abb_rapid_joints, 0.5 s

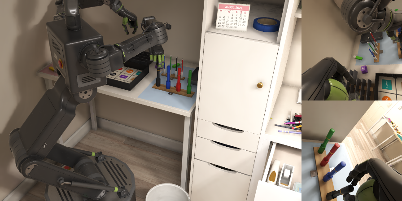R joints 97 -10 -105 63 -82 115 -10, 457 16 140, -1 -1 -100, -18 -98 1, 22, tips 15 29 124, 23 66 125, 6 65 125, -10 40 66, -22 39 60. L joints 91 75 -73 128 81 -73 35, 418 256 245, 0 0 -100, -94 33 0, 8, tips 15 -30 124, 15 -63 125, 6 -44 75, -10 -40 66, -22 -39 59. Torso joints 351. Base. Camera -402 -1419 1006, 41 73 -55, 87 -49 0
T_ROB_R: MoveAbsJ [96.8,-9.9,-105.4,63.2,-81.8,115.3,-9.5], vmax, fine, tool0;
T_ROB_R: g_MoveTo 21.8;
T_ROB_R: Set_thumb [14.7,28.5,124.3];
T_ROB_R: Set_index [23.2,65.5,125.4];
T_ROB_R: Set_middle [6.2,65.3,124.7];
T_ROB_R: Set_ring [-9.8,40.0,65.6];
T_ROB_R: Set_little [-21.6,38.8,59.6];
T_ROB_L: MoveAbsJ [91.2,75.2,-73.1,127.7,80.6,-73.1,35.0], vmax, fine, tool0;
T_ROB_L: g_MoveTo 8.1;
T_ROB_L: Set_thumb [15.1,-30.1,124.4];
T_ROB_L: Set_index [15.5,-62.7,125.1];
T_ROB_L: Set_middle [6.1,-43.7,74.7];
T_ROB_L: Set_ring [-10.0,-39.9,65.9];
T_ROB_L: Set_little [-21.6,-38.6,59.3];
Set_torso [350.9];
Set_base [0.0,0.0,0.0];

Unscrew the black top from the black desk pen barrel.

T_ROB_R: MoveAbsJ [92.2,-6.8,-101.6,43.8,-55.8,112.0,42.3], vmax, fine, tool0;
T_ROB_R: Set_thumb [14.6,27.8,125.0];
T_ROB_R: Set_middle [7.1,65.4,124.7];
T_ROB_R: Set_ring [-9.8,40.1,65.5];
T_ROB_R: Set_little [-21.1,38.9,59.0];
T_ROB_L: MoveAbsJ [91.2,75.1,-73.1,127.8,80.5,-73.0,35.1], vmax, fine, tool0;
T_ROB_L: g_MoveTo 8.2;
T_ROB_L: Set_thumb [14.4,-30.5,124.2];
T_ROB_L: Set_index [14.7,-63.3,125.2];
T_ROB_L: Set_middle [6.0,-44.3,74.1];
T_ROB_L: Set_ring [-10.0,-39.9,65.4];
T_ROB_L: Set_little [-21.4,-38.6,59.3];
Set_base [0.1,0.1,0.0];
